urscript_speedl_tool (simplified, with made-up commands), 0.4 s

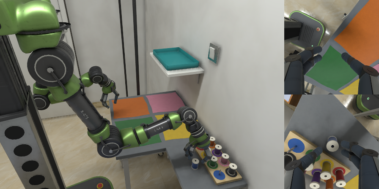R 236 714 630, 0 100 0, -84 0 55, 43, tips 0 -31 145, 12 30 146, -12 30 147. L -218 645 1022, 0 100 0, 71 0 70, 46, tips 0 32 146, 12 -31 147, -12 -31 147. Base. Camera 777, -2 50 87, 100 3 0

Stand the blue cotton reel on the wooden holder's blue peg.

right: speedl(in_tool([0.001, -0.001, 0.028, 0.00, 0.00, 0.00]), a=5)
right: rq_move(167)
right: set_thumb([0.000, 0.000, 0.000])
right: set_index([0.000, 0.000, 0.000])
right: set_middle([0.000, 0.000, 0.000])
left: speedl(in_tool([0.000, 0.000, 0.000, 0.00, 0.00, 0.00]), a=5)
left: rq_move(161)
left: set_thumb([0.000, 0.000, 0.000])
left: set_index([0.000, 0.000, 0.000])
left: set_middle([0.000, 0.000, 0.000])
set_base([0.000, 0.000, 0.000])
